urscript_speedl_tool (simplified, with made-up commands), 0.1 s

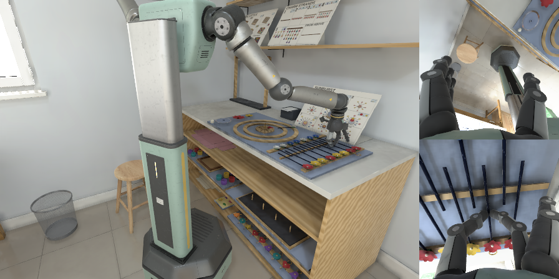R 648 477 1067, 9 99 5, 87 -10 48, 0, tips 0 -10 145, 23 91 138, 0 8 146, -23 91 139. L -223 -8 1561, 0 100 0, 85 0 -53, 126, tips 0 76 145, 23 -74 147, 0 -74 147, -23 -74 147. Base. Camera 1308, -1 38 92, 100 2 0

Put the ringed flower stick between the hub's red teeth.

right: speedl(in_tool([0.004, 0.010, -0.071, 0.00, 0.00, 0.00]), a=5)
right: rq_move(255)
right: set_thumb([0.000, 0.000, 0.000])
right: set_index([0.000, -0.028, 0.014])
right: set_middle([0.000, 0.000, 0.000])
right: set_ring([0.000, -0.023, 0.014])
left: speedl(in_tool([0.002, 0.005, -0.001, 0.00, 0.00, 0.00]), a=5)
left: rq_move(0)
left: set_thumb([0.000, 0.000, 0.000])
left: set_index([0.000, 0.000, 0.000])
left: set_middle([0.000, 0.000, 0.000])
left: set_ring([0.000, 0.000, 0.000])
set_base([0.000, 0.000, 0.00])
